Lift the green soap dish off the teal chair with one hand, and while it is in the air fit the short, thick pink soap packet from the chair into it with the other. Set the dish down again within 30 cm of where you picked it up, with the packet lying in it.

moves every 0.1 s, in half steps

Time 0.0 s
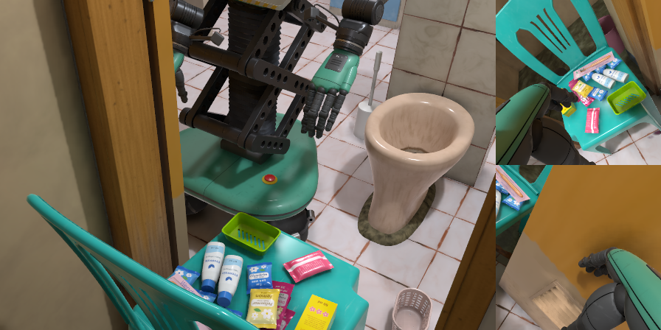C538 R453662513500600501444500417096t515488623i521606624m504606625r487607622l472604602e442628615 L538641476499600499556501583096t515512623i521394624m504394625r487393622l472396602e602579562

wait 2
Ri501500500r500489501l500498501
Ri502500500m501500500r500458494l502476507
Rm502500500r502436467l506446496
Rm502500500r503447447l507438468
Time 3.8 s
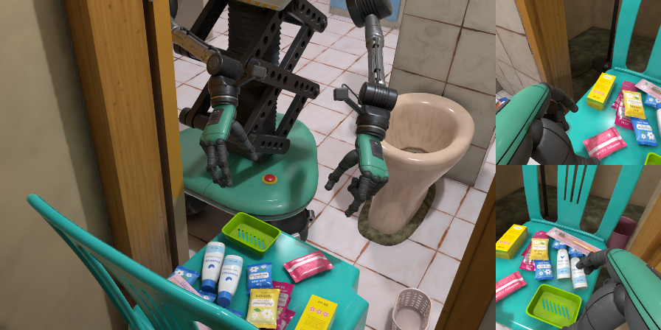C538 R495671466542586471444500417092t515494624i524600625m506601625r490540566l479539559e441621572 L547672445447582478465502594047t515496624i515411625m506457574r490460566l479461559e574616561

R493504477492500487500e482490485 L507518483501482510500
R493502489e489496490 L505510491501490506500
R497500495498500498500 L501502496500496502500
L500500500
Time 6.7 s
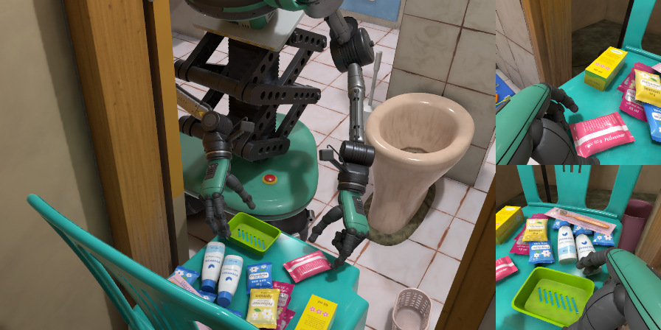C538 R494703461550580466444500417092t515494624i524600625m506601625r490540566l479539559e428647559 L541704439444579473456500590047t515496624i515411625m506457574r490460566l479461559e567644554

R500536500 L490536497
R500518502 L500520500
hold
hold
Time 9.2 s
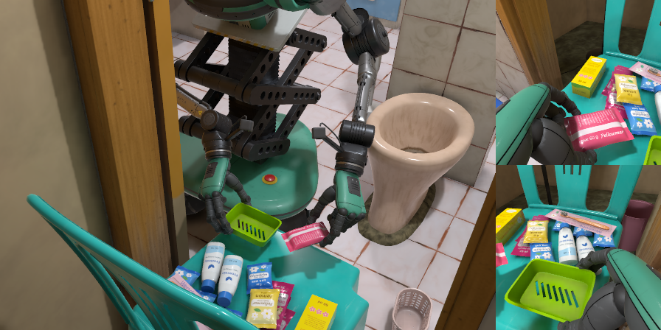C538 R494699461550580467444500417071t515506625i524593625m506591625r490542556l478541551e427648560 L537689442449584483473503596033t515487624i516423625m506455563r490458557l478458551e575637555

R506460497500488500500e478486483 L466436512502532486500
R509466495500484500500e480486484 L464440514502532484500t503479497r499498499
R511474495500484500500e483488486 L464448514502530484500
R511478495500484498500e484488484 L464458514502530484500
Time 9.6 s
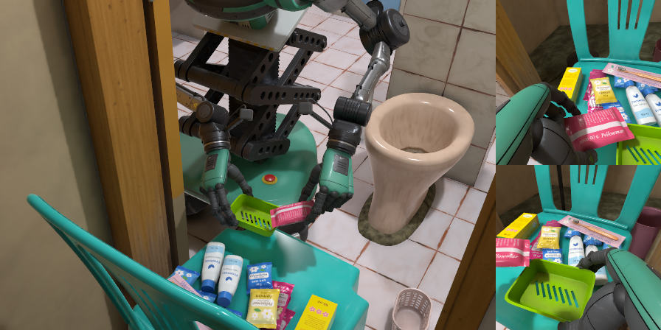C538 R496692460553580472454500411071t515506625i524593625m506591625r490543556l478542551e423645556 L530678446457590494496504600033t516487624i516423625m506455563r490457556l478458551e585629550

R510480497500484498500 L464466514502532484500
R508484497500484500500 L462474516502532484500
R508484497500486500500 L462482516502530484500
R506488497500490500500 L464490516502528486500
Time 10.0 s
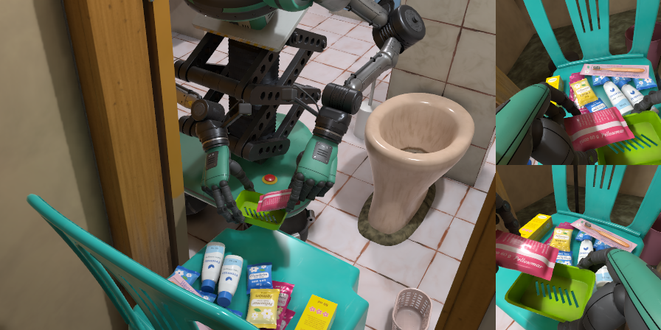C538 R499689459556580478464501407071t515506625i524593625m506591625r490543556l478542551e420642553 L522673449468595504519502598033t516487624i516423625m506455563r489457556l478458551e590624542

R504490498500492500500 L466494514501526488500
R502494498500494500500 L475498511501520490500
R502494498500496500500 L483498508501514494500
L492498503
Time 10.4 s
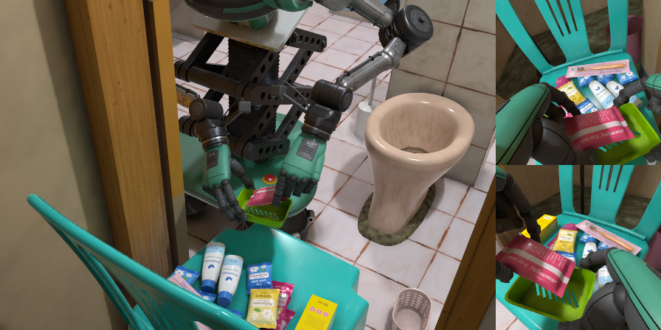C538 R499688459557580481467500405071t515506625i524593625m506591625r490543556l478542551e419641552 L517673452475597508532500595033t516487624i516423625m506455563r489457556l478458551e592622535

L498498502500502500500
L500500500
hold
L498500502
L491508509502498500500
L482520516504498500500
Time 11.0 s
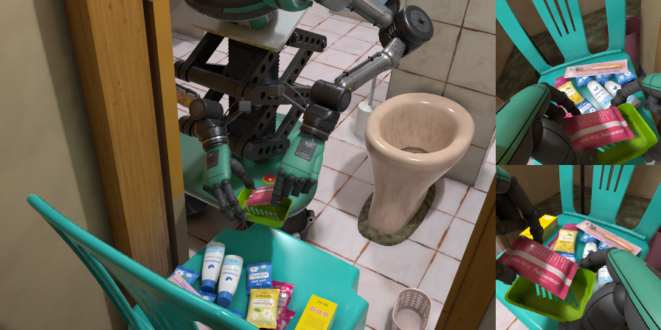C538 R499688459557580481467501405071t515506625i524593625m506591625r490543556l478542551e419641552 L516674453475596509532499595033t516487624i516423625m506455563r489457556l478458551e592622535

L482530516504498500500
L487534513504498500500
L491530507
L498524504
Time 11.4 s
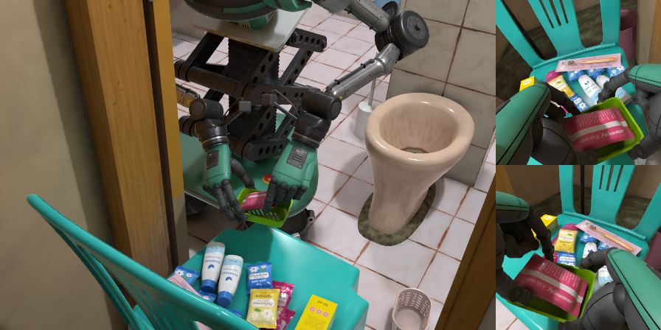C538 R499688459557580481467501406071t515506625i524593625m506591625r490543556l478542551e419641552 L513680455475596511531497595033t516487624i516423625m506455563r489457556l478458551e590625535

L500514502e500498496
hold
hold
hold
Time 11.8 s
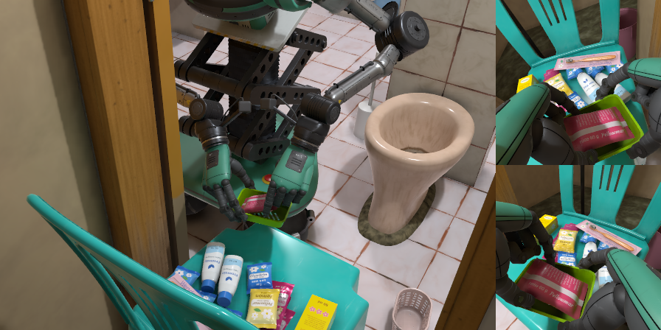C538 R499688459557580481467501406071t515506625i524593625m506591625r490543556l478542551e419641552 L513682455475596511531497595033t516487624i516423625m506455563r489457556l478458551e590625535

Lt501489499i500511499
Lt501500500i500501500
Lt500501500i500499500
Lt500501500i501499500
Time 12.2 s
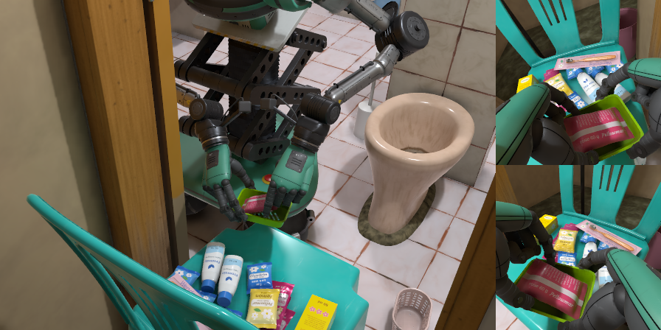C538 R499688459557580481467501406071t515506625i524593625m506591625r490543556l478542551e419641552 L513682455475596511531497595036t517489624i515421625m506455563r489457556l478458551e590625535

Lt500501500i501498500
Lt500502500i501498500
L500500500500500498500t500503500i500496500
Lt499502500m500501504r500502504l501502502
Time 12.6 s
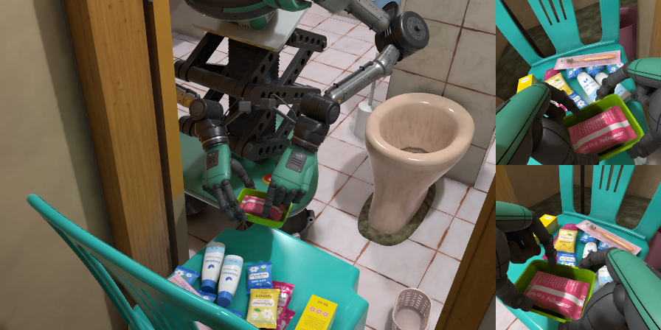C538 R499688459557580481467501406071t515506625i524593626m506591625r490543556l478542551e419641552 L513682455475596511531497595040t516491624i516418625m506455563r489457556l478458551e590625535

L500500500500500500500t499500500i499498500m500502507r500501503l500501503
Lm500502507
L502494500r500500502l500500502
L504486498m500500502
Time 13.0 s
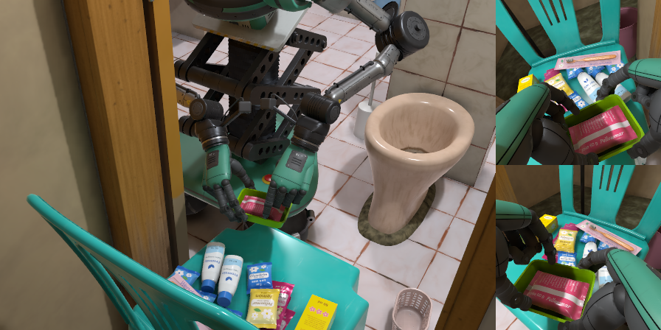C538 R499688459557580481467501406071t515506625i524593626m506591625r490543556l478542551e419641552 L513682455475596511531497595039t516491624i515417625m506457570r490458559l478459554e590625535

L508476497m500500502r500500503l501500502
L513464495m500500503r500500502
R498502502498502500500 L523458492r500500502l500500502
R496510504498508500500 L538458488m500500502r500500502
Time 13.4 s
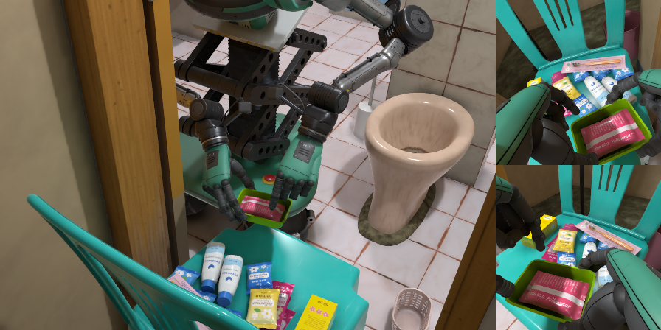C538 R499688459557580480466500406071t515506625i524593626m506591625r490543556l478542551e419641552 L517674454475596511531497595039t516491624i515417625m506457573r490458562l478459556e592622535

R489520507500516500500 L548462481r500500502l500500502
R485530508500526500500 L557468480m500500501r500500502
R483542508500530500500e527524529 L559474480
R483554508500528500500e529522525 L559474480r500501501l501501501
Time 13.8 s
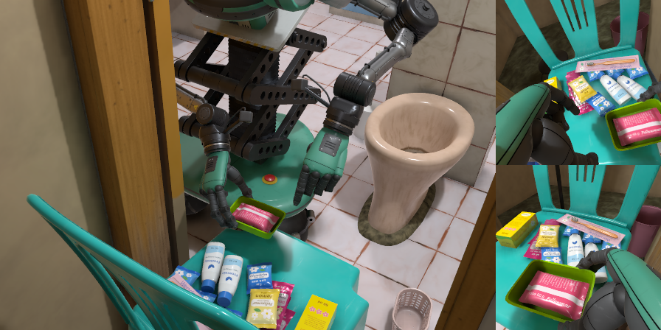C538 R495696460552580470449500414071t515506625i524593626m506591625r490543556l478542551e424646557 L529668450475596511531497595039t516491624i515417625m506457574r490458564l478459558e595617538

R487558507500520500500t503519499e528516519 L553476480r500501501
R496554504e525510511 L544482485
R500540502e518504504 L532484487r500501501l500501501
R502526502e510502501 L523490492
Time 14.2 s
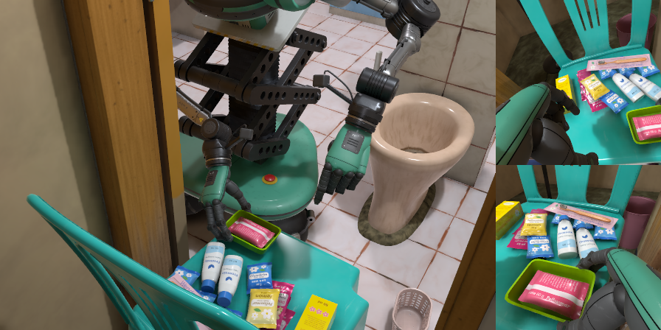C538 R494706461550580466444500417071t516506625i524593626m506591625r490543556l478542551e429648560 L537664447475596511531497595039t516491624i515417625m506457574r490459565l478461559e596615539

R500514500 L513494495500500500500
Ll501500500
L502498500
Rt500520499
hold
Rt500510500i500494501m500495500
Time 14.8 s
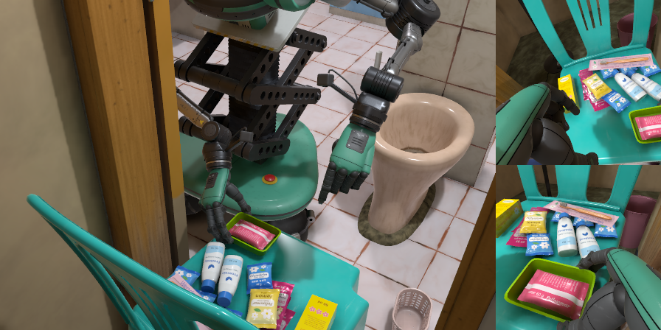C538 R494708461550580466444500417071t516506625i524593626m506590625r490543556l478542551e430648560 L539663446475596511531497595039t516491624i515417625m506457574r490460566l479461559e596614539

Rt501500500i500499500m500499500
Rt501499500i500501500m500501500
Rt501499500i500502500m500502500
Rt500499500i500502500m500503500
Rt500498500i500503500m500503500
Rt500491500i500506500m500508500r500500503l500499503
Rt499492500i500505500m500506500r500499504
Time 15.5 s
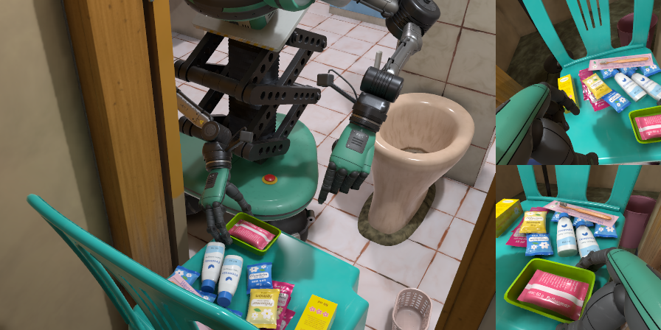C538 R494708461550580466444500417081t516500625i524598625m506595625r490543556l478541551e429648560 L539663446475596511531497595039t516491624i515417625m506457574r490460566l479461559e596614539

Ri500502500r500498507l501498506
Ri500498500l500499504
R498492502r499500504l500500503
R498478502r500500502l500500502
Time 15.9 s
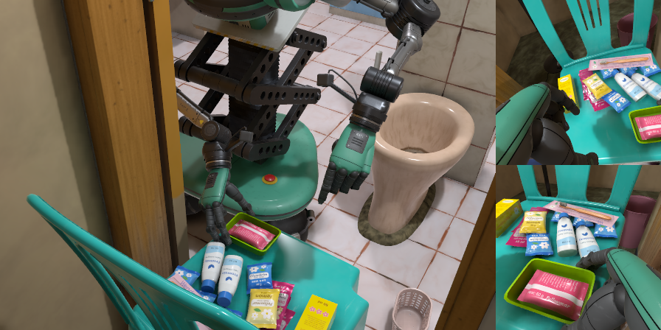C538 R494708461550580466444500417090t515494624i524599626m506599625r490541563l478540557e429648560 L539663446475596511531497595039t516491624i515417625m506457574r490460566l479461559e596614539

R497458508r500500502
R498440516
R499428528r500500502l501500501e466500512
R505424543r500499501e466500516
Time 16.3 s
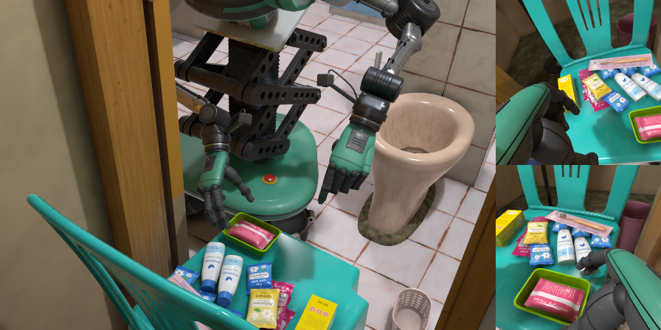C538 R493696464550580466444500417090t515494624i524599625m506599625r490541565l478540558e424648562 L539663446475596511531497595039t516491624i515417625m506457574r490460566l479461559e596614539

R508428551500500500500e472502519
R509434549l500499501e480504518
R508446541e487504513
R507462529e491502509
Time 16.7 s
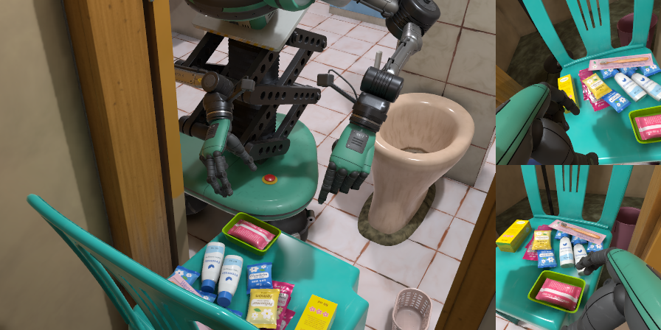C538 R495682474550580466444500417090t515494624i524599625m506599625r490540566l479539559e419649566 L539663446475596511531497595039t516491624i515417625m506457574r490460566l479461559e596615539

R504480517e496500504
R501492506
hold
hold
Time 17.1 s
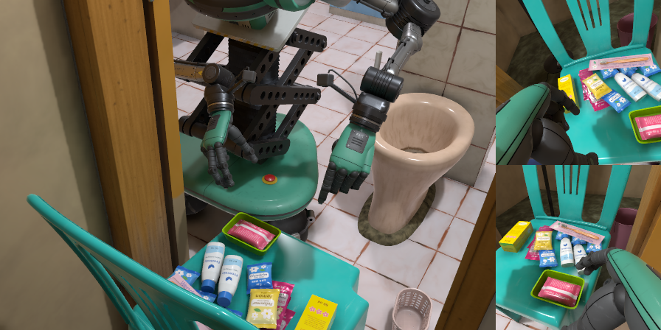C538 R496679477550580466444500417090t515494624i524599625m506599625r490540566l479539560e418649566 L539664446475596511531497595039t516491624i515417625m506457574r490460566l479461559e596614539

hold
R500498500
hold
hold
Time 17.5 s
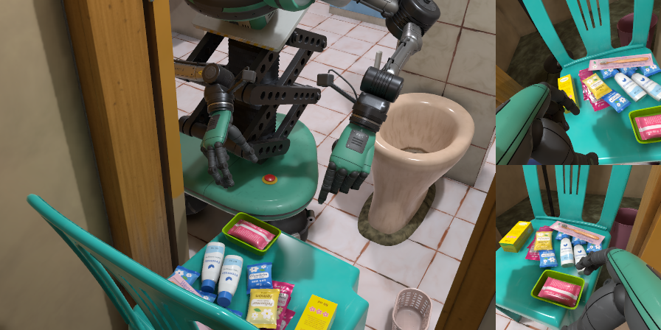C538 R496679477550580466444500417090t515494624i524599625m506599625r490540566l479539560e418649566 L539663446475596511531497595039t516491624i515417625m506457574r490460566l479461559e596614539

hold
hold
hold
hold
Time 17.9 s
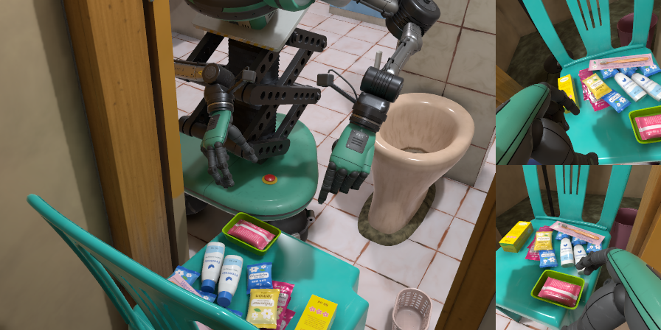C538 R496679477550580466444500417090t515494624i524599625m506599625r490540566l479539560e418649566 L539663446475596511531497595039t516491624i515417625m506457574r490460566l479461559e596614539

done
